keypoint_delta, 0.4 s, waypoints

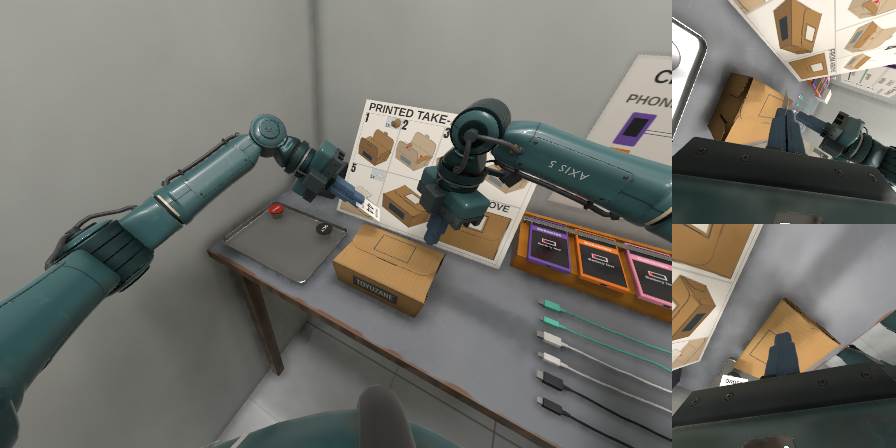R 179 337 362, -6 100 4, 32 6 -95, 0. L 43 310 445, 81 58 -12, 57 -81 -7, 0. Base. Head 8 40. Camera 461, 0 64 76, 100 0 0

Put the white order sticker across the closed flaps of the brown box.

R500500500499500504502500496 L555523492480504443487497447 B500500500 E501500
